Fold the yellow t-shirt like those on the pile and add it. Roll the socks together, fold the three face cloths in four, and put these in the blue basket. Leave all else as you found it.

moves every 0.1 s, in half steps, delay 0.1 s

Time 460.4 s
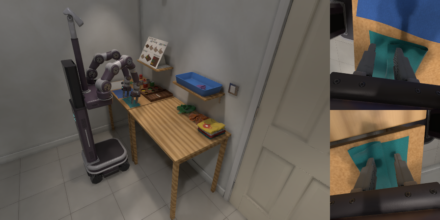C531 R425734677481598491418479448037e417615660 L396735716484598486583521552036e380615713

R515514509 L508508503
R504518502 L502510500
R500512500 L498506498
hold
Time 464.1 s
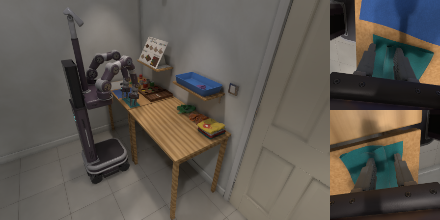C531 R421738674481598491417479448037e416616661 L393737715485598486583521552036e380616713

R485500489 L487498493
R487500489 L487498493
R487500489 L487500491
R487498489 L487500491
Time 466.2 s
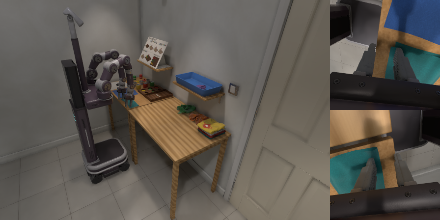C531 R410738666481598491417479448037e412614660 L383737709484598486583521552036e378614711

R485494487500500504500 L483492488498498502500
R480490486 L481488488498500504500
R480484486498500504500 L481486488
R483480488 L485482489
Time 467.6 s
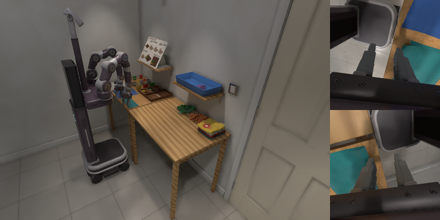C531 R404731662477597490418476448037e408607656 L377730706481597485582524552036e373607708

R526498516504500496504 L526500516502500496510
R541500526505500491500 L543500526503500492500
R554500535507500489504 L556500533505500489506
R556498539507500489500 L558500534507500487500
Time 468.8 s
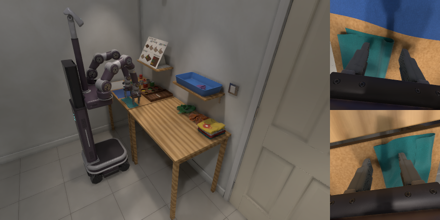C531 R430737679495600500416496447052e416615659 L404736721498600494584505554058e380615713

hold
hold
hold
L500500500
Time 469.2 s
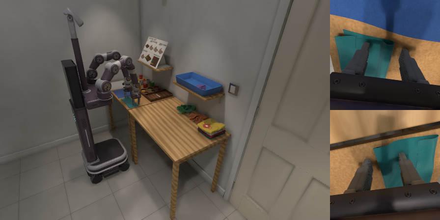C531 R429739679495600501416496447052e416616660 L403738721498600495584504554058e380616713

R498500498 L500502498
R498502498 L500502498
R498504498 L498502498
R500504500 L498504498
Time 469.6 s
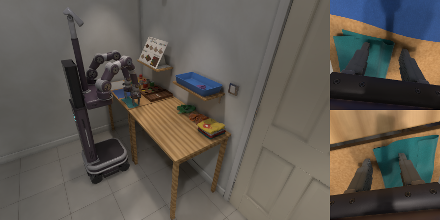C531 R429739679495600501416496447052e416616660 L404738721498600495584504554058e380617713

R500504500
R498504498 L498504498
hold
L500504500
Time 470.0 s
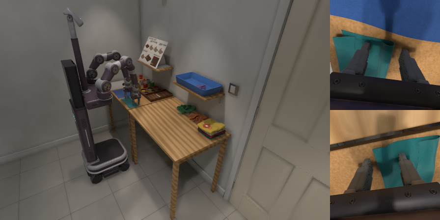C531 R429740679496600501416497447052e416617660 L404739721499600495584503554058e381617714

R500504500
R502504502500500500496 L502504502500500500496
R504504502 L504502502
R504504502500500502496 L506502503498500500491
R504504504 L507502505
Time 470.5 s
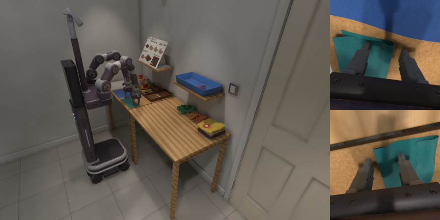C531 R430740679496600501416497446048e416617660 L404739721499600496584503554058e381617713

R504504504502500500497 L504504504500500502487
R506504503 L504502502500500502500
R506504501500500500496 L504504502500500500496
R506504503 L506502503
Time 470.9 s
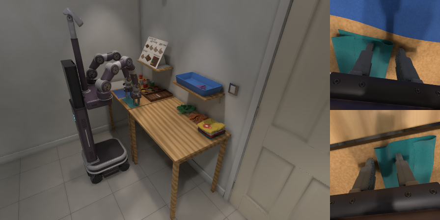C531 R430740680495600501416496446040e417618660 L405739722498600495584504554044e381618714

R504504504500500500496 L504502504498500500496
R506504503 L506502503
R506504503502500498497 L504504504500500500496
L506504503
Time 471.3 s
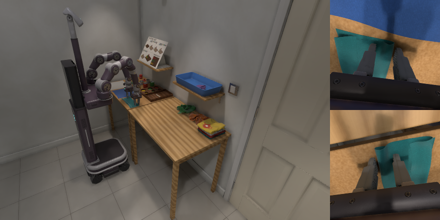C531 R431740680495600500416496446032e417618660 L406739722498600494584504554035e381618714

R504502502502500500495 L506502503500500500496
R506504503
R506504503500500500496 L504502504500500498496
L507504505
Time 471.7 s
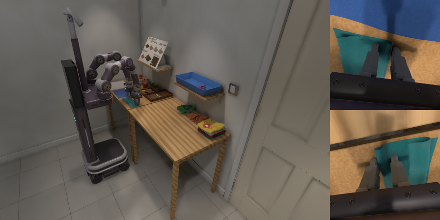C531 R432740681495600501416496446025e418618660 L406739723498600495584505554026e382619714

R504504502502498498496 L506504503500500500495
R504504504 L506502503
R504504504500500500496 L506502503502500498495
R504504502
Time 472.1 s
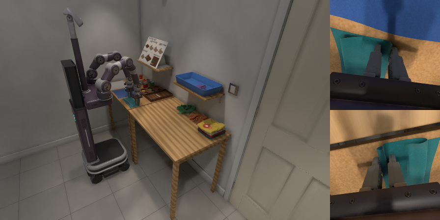C531 R433740681495600501416496446017e418618660 L408739724498600494584505554018e382619715

R506504501502500500496 L506502501500502498496
R506504503 L506502503
R506504503502500498495 L509502505500500498495
R504504504502500498495 L506502503502500498495
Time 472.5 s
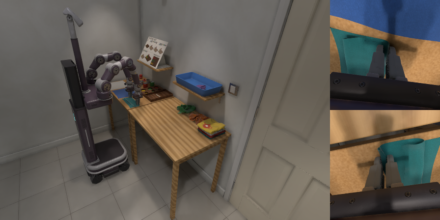C531 R433740682495600501416496446011e418619660 L408739724498600494584505553010e382619715

hold
hold
L502504502500500498500
L502502502
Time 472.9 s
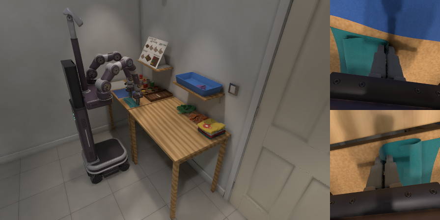C531 R434740682495600501416496446008e418619661 L409739725498600495584504554007e382619715

hold
R504502502
hold
hold
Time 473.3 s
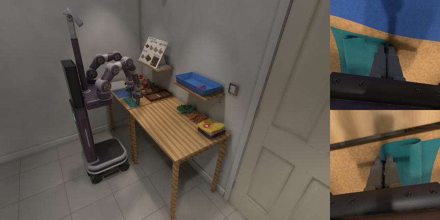C531 R434740682495600501416496446008e418619660 L409739725498600494584505554006e382619715

R500492500500500500500 L502492500
R498476498 L500478498
R493454495500500502500 L493458495500500500500
R487438491498500502500 L485440489
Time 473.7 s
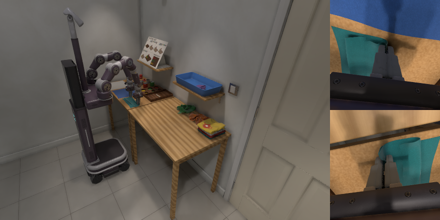C531 R434738682495600501416496446008e418617660 L409737725498600494584504554003e381617715

R481432488498500502500 L479432486500500502500
R474434484498500504500 L474434484498500504500
R472436483496500504500 L472436483
R472438481496500504500 L470436479496500504500
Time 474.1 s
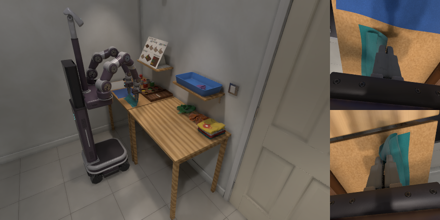C531 R430724680493600500416494446008e412606654 L405723722497600494584506554002e374606711

R470438481 L468436479
R472440483 L468440481
R479452486 L474454484
R485470489 L485470489
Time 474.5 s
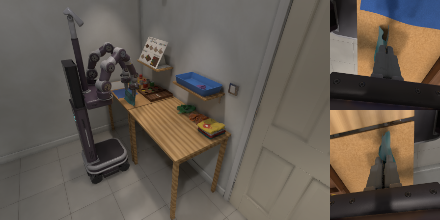C531 R425711676492600499416493447008e405595647 L398710718496600493584507554002e365595707

R493486495 L493484495
hold
hold
hold
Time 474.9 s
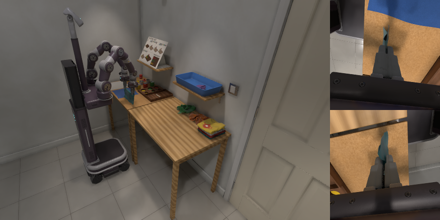C531 R423707675491600499416492447008e403592645 L397706717495600493584508554002e362593705

hold
hold
hold
hold
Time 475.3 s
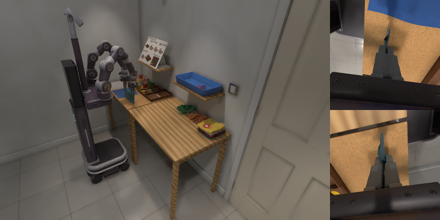C531 R423707675491600499416492447008e403592645 L396706717495600493584508554002e362593705

hold
hold
hold
hold
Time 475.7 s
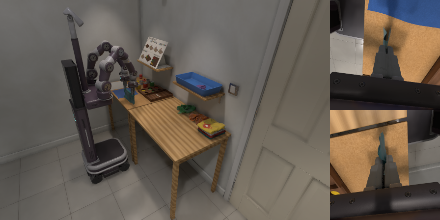C531 R423707675491600499416492447008e403592645 L396706717495600493584508554002e362593705

hold
hold
hold
hold
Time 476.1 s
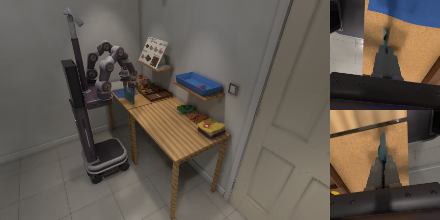C531 R423707675491600499416492447008e403592645 L396706717495600493584508554002e362593705

hold
hold
hold
R504506502 L504506504
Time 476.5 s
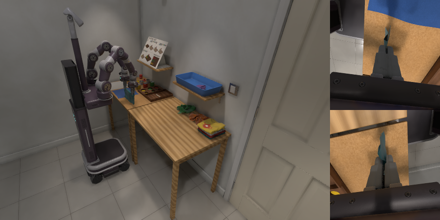C531 R423707675491600499416492447008e403592645 L396706717495600493584508554002e362593705

R511514507 L511514507502500498500
R521526514502498498500 L521526514
R528538517 L528536517502500498500
R530542519502500496500 L530542519
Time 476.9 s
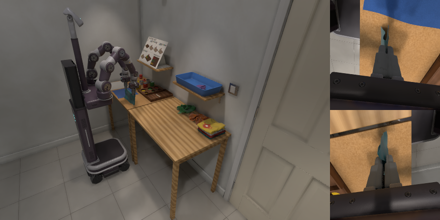C531 R426710677492600499416492446008e406595648 L399709719496600493584507554002e365596707

R530542519 L532544519504500496500
R530542519504500496500 L530542519
R530544519504500496500 L530542519504500496500
R530544519504500496500 L530544519
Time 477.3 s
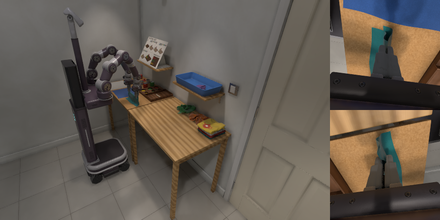C531 R433720682493600500416494446008e412604653 L406719723497600494584505554002e373604711

R530544519504500496500 L530544519502500496500
R530544519 L530544519504502496500
R530542519502500496500 L530544519504500496500
R532538521504500496500 L534538521502500496500
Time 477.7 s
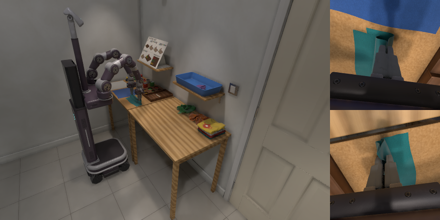C531 R439730686495600501416497446008e417613658 L413729728499600496584503554002e380613714

R534534521504500496500 L534532521502500496500
R528522517 L528522517
R519510512 L519510512502500498500
R509502505 L509502505
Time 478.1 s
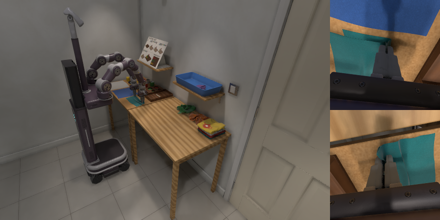C531 R446738690497600502416499446008e421622661 L421737732501600496584501554002e384622717

hold
hold
R504498504500502498513 L505504506500500500518
R509498507 L511504509
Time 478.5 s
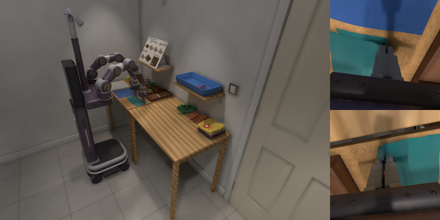C531 R448738691498600503416500446008e422623661 L422737733502600497584500554002e385623717

L509504507
R502498500
R502498500 L498502498502500496500
R504500502 L498506498
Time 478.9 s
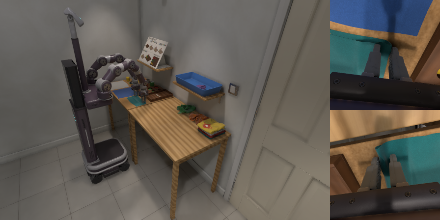C531 R449738692498600502416500446021e422624661 L424738735501600497584501554020e386625718

R509500505 L504506504502500498500
R511498507 L513502507502500500503
R513498509 L517502510
R513496509 L517500508
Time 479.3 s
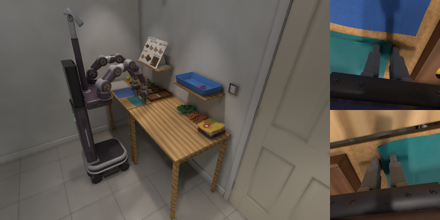C531 R451738693498600502416500446021e423625662 L425739735503600498584498554023e386626718

R511490507 L513492507498500500500
R509482505 L509480505
R502472502 L504466504
R498464498 L500458500500500500500
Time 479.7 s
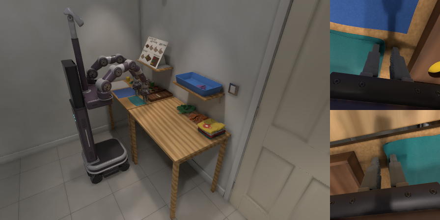C531 R454737695498600503416500446021e424625662 L428737737502600497584500554023e386626719

R498474498 L498470498
hold
hold
hold
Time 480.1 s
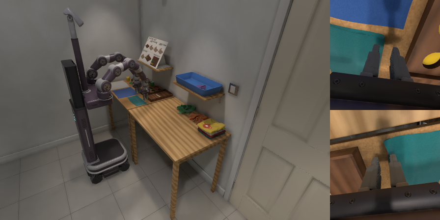C531 R454732695499600503416500446021e423622661 L428731737502600497584500554023e385622718

R497494494502500500503 L500494496500494500500
R497488488 L499488492500488500508
R498482480 L499482486502478502500
R499478474500500502500 L500478482502470502506
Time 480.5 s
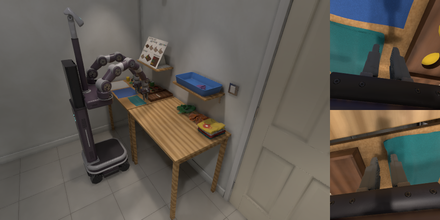C531 R453731694499600503416501446024e423620660 L428730737502600497582500557031e385621718

R499474472502500502500 L502476482500466502500
R497476472502500502503 L500478482500466502506
R497478470 L502480482502466502500
R497478470 L502484482502464502507
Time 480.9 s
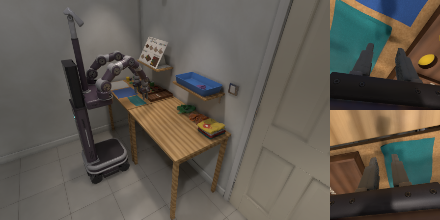C531 R453726688498600505416501447027e422615655 L429726733501600499565500576043e384618715

R497478470502500502500 L502488482500466502500
R499480470 L502490482500466502504
R497482470 L502494480500466500500
R497484470 L504498480500466500504
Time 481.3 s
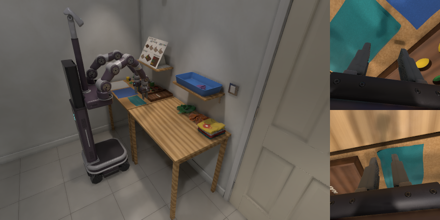C531 R453722682497600506415500447027e422610650 L429723729500600500543500590054e384616712

R497484470500500500500 L504498481500466500500
R497484468 L504498481500464500504
R497484468500500502500 L504498480500466500500
R497486470 L504498480500466500504
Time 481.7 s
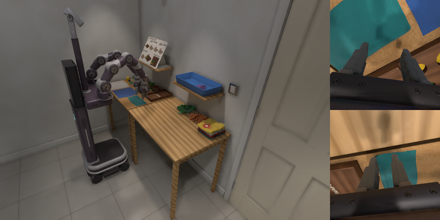C531 R453719675497600507415501447027e421606646 L431723725500600500517500599062e385615709

R497486468 L506498481500466500500
R495488468502500500500 L506500481500466500504
R495488468 L506500479500466500500
R497488468 L506500479500466500504
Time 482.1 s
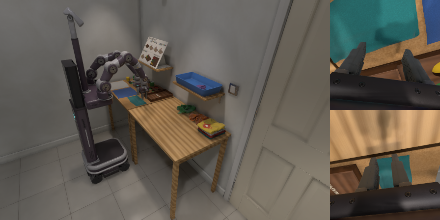C531 R452716669496600508415500447027e421602641 L432723721500600500491500600070e386616707

R497488466500500502500 L508500479500466500500
R495490466 L508500479500466500504
R495490466 L508500479500464498500
R495492468500500500500 L508500481500466498500
